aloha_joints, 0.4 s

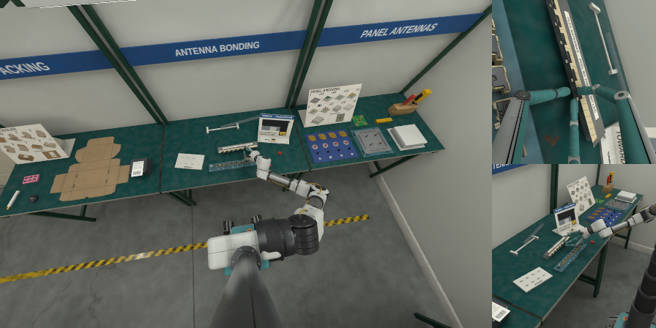R joints 29 40 -67 96 1 -35 117, 668 -110 30, 73 30 -62, 61 -68 39, 15, tips 0 -14 199, 12 6 199, -12 7 199. Torso joints 457. Base. Camera 38 -17 1160, 41 -6 -91, -16 -99 0
[0.514, 0.699, -1.166, 1.674, 0.010, -0.618, 2.040, 0.09, 0.000, -0.014, 0.199, 0.012, 0.006, 0.199, -0.012, 0.007, 0.199, 0.457, 0.000, 0.000, 0.000]

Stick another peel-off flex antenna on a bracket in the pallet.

[0.695, 0.694, -1.280, 1.715, 0.326, -0.829, 1.922, 0.09, 0.000, -0.014, 0.199, 0.012, 0.007, 0.200, -0.012, 0.007, 0.199, 0.458, 0.000, 0.000, 0.000]
